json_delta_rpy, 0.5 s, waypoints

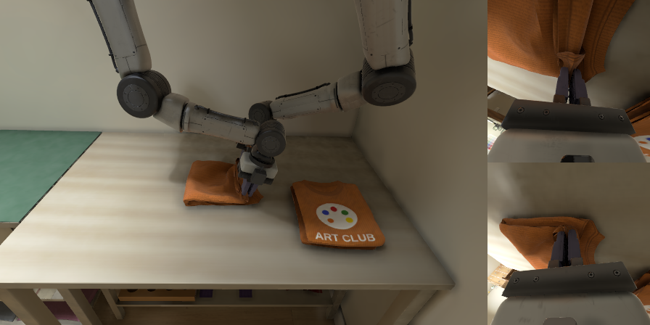R 228 -20 826, -16 26 -95, 50 -81 -31, 4. L 104 -98 826, -17 26 -95, 50 -81 -31, 7. Base. Camera -397 -343 1308, 73 38 -57, 48 -88 3

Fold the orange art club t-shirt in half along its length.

{"right": {"position": {"x": -4.4, "y": 7.7, "z": 41.2}, "rotation": {"roll": -2.7, "pitch": -1.8, "yaw": 0.0}, "grip": 0.06}, "left": {"position": {"x": -5.4, "y": 8.7, "z": 40.7}, "rotation": {"roll": -2.8, "pitch": -1.9, "yaw": 0.0}, "grip": 0.00}}
